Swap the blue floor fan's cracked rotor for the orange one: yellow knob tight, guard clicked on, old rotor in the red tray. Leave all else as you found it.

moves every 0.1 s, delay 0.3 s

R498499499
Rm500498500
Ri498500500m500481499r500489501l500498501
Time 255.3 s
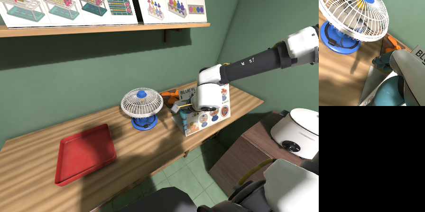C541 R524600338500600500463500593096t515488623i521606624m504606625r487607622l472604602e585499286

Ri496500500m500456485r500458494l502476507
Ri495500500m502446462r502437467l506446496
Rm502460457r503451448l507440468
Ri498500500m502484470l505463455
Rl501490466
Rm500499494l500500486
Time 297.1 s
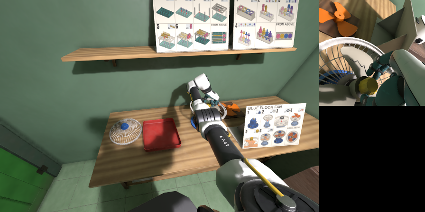C540 R591625404500600500599500490035t515521624i524571625m506572625r490540565l478539559e547582327

Rt501514497i499494498m500495498r500500499
Rt503532490i498487496m500488495r500500497l501500498
Rt505545480i497480492m499482491
Ri497480492r500500497l501501497
R500497497500497500500t504540482i497479492m500481492r500500497
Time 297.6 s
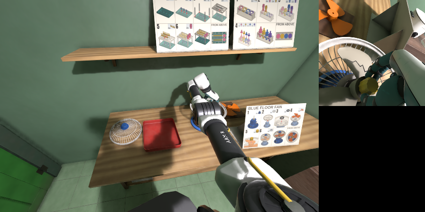C540 R591625404500600500599500485027t515523624i524564625m506566625r490540566l478539559e546577328

R501497497500491500500t504537484i497480493m501483493r500500497l500500498
R500498496500486500500t503534487i498483494m500485494r500500497l500500498
R500498497500483499500t503530489i498486495m499488495l500500498
R500498497500483500500t502526491i498488496m500490496r500501497l500501498
R500498497500483500500t501523493i498490497l500501498
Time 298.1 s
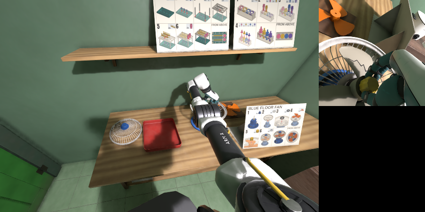C540 R591625404500600500599500490023t515527624i524564625m506565625r490540561l479540555e547581327

R500498497500482500500t501521494m500491497r500501498l500501498
R500498497500474500500t501520494m500492497r500501498
R500498497500462500500i498490497l500501499
R500498497500453500500t501522494i498489497m500491497r499501499
R501498497500447500500t500525492i498488496m500490496r499501499
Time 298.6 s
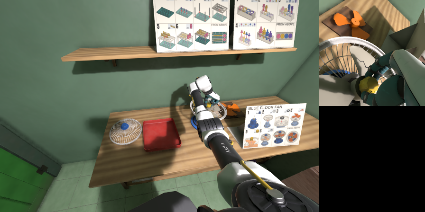C540 R591625404500600500598500520024t516526624i524565625m506566625r490541557l478541552e553595320

R500498497500443500500t500526492i498487496m500489496
R500498498500442500500
R500498498500444500500t500524492r500501500
R500498498501449500500
R500498498501453501500t499522493i497487496m499490496
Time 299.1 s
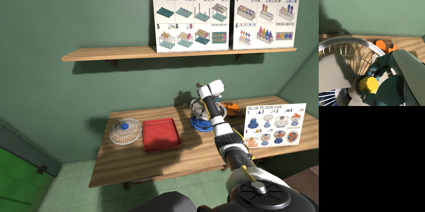C540 R591625404500600500552500585024t516527624i525565625m506566625r490542556l478542551e574604306

R500498498500458501500
R501498498500462500500m500490496
R501498498501464500500
R500498498501471500500
R500498497500484500500m500489496
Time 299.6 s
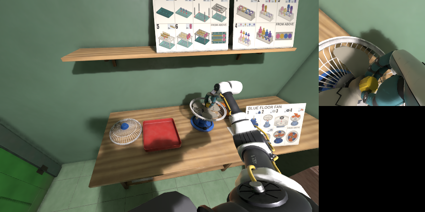C539 R590625404500600499468501595024t516527624i524566625m506566625r490543556l478542551e586594305

Rt500512497i499493498m500494498
Rt501500500i500500501m500499500
R501498498500508500500t500498500i500502500m500502500
R501498498500522500500t500496500i500504500m500504500
R500498497501531500500t500495500i499505499m500505500r500499502l500499501
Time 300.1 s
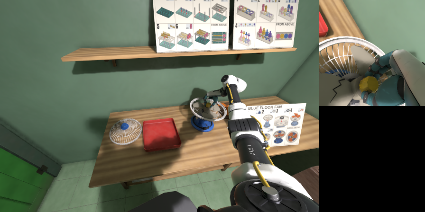C540 R591625404500600500434500575024t515527624i524566625m506567625r490543556l478542551e581586313

R498498497501536500500t499496500i499504499r500500504l501498505
R497498498501539500500i499503499m500501500r500499504l500499503
R497498499500542500500i500501500r500497504l501498503
R498498499500547500500i500499500r500498504l501498503
R498498499500552501500r500499505
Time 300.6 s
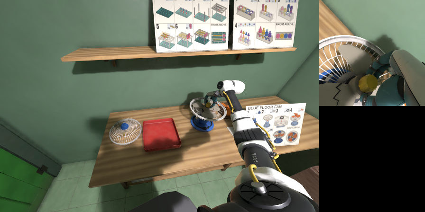C539 R591625403500600500468500595036t516522624i524572625m506572626r490542558l478541553e587594304

R498499499500556500500r500501503
R499499500500557500500r500500502l500500502
R498499499499556500500t500501500r500500501
R498498499499552500500
R497498498499544499500l500501501
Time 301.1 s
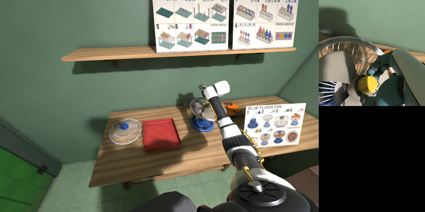C539 R591625404499600501551500586036t515521624i524572625m506572625r490540565l479538557e575604306

R498498498499532499500
R499498497499523499500
R500498498499519500500
R499498498500518500500
R498498498500518500500
